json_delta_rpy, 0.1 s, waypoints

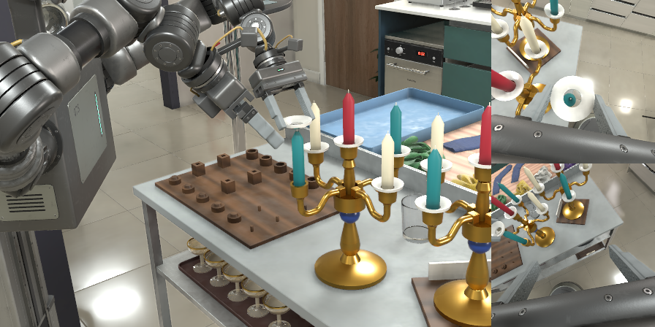R 497 -277 525, 55 30 -78, 39 -92 -8, 110. L 558 48 418, 34 -50 -80, -82 -57 0, 64. Camera 541 -1300 889, -6 92 -39, 100 4 -7

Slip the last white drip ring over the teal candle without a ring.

{"right": {"position": {"x": -0.1, "y": -0.3, "z": 0.0}}, "left": {"position": {"x": 0.8, "y": 0.5, "z": 0.3}, "grip": 0.56}}
